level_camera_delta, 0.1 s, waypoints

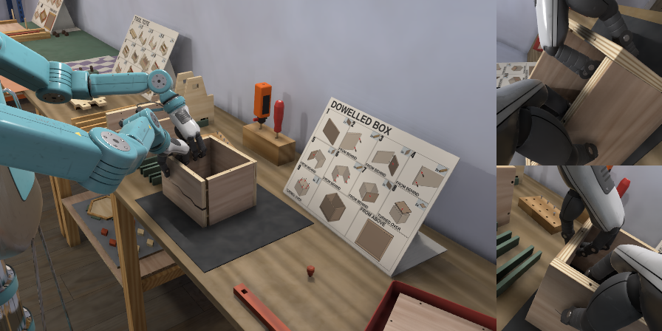R -198 649 1153, -16 97 20, 78 0 63, 5, tips 16 35 124, 21 55 125, 8 55 125. L -145 643 1245, 20 97 16, -63 0 78, 7, tips 16 -34 124, 22 -56 125, 4 -57 125. Base. Camera 739, 1 48 88, 100 -1 0

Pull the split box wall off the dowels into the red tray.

R492500494500500500495t505540477i498472484m497485492 L504500502500500500493t505460478i498527485m501514493 B500500500
